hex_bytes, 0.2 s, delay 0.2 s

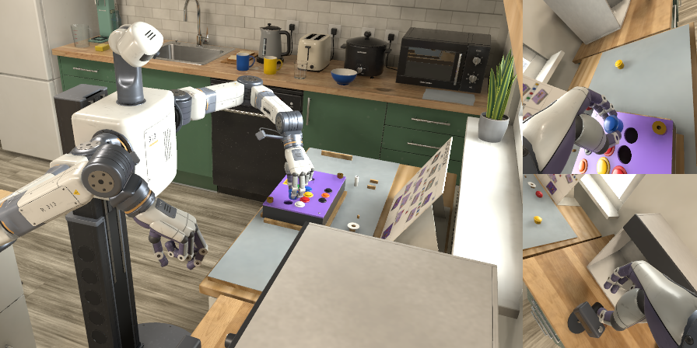R -143 580 782, 0 100 0, 100 0 5, 35, tips 15 22 124, 23 72 126, 6 72 125, -10 41 66, -21 39 60. L 121 774 1413, 1 100 -1, -31 1 95, 22, tips 16 -28 124, 24 -65 125, 6 -65 125, -10 -42 56, -22 -42 51. Camera 897, 1 45 89, 100 -2 0

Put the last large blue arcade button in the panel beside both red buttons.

800800800800800800A208008008008008008008008008008008008008008008007E682E8B7800800800EC6800800800800800800800800800800800800800800800
